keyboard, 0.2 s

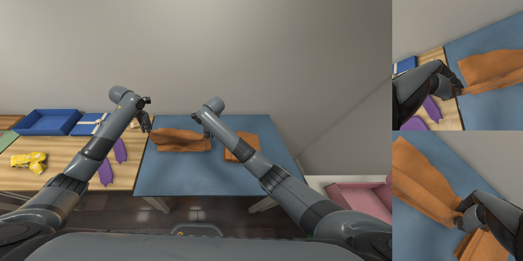R 61 578 441, 1 90 -44, 1 44 90, 0, tips 17 45 121, 24 57 125, 6 55 124, -13 49 121. L -248 522 446, 24 88 -42, 20 -46 -86, 0, tips 13 -42 123, 24 -50 125, 6 -53 126, -13 -48 121. Base. Head 2 50. Camera 1460, 0 77 64, 100 0 0

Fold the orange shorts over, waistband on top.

R> f5 w6 e1 L> f9 w9 i1 q1
